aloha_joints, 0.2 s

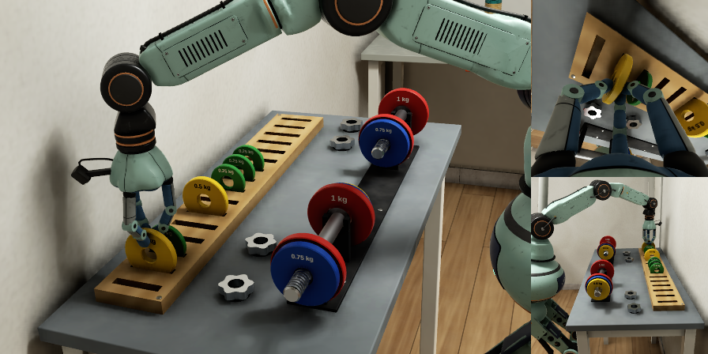R joints -28 50 53 -4 69 120, 563 312 85, -1 0 -100, -1 -100 0, 4, tips 0 -18 146, 6 3 146, -4 3 146. Torso joints 245. Base. Camera 0 1163 635, 35 -84 -42, -93 -36 -6
[-0.493, 0.880, 0.931, -0.075, 1.196, 2.094, 0.03, 0.000, -0.018, 0.146, 0.006, 0.003, 0.146, -0.004, 0.003, 0.146, 0.245, 0.000, 0.000, 0.000]

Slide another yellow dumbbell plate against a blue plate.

[-0.494, 0.875, 0.930, -0.075, 1.202, 2.093, 0.22, 0.000, 0.010, 0.129, -0.026, -0.015, 0.115, 0.029, -0.016, 0.114, 0.245, 0.000, 0.000, 0.000]
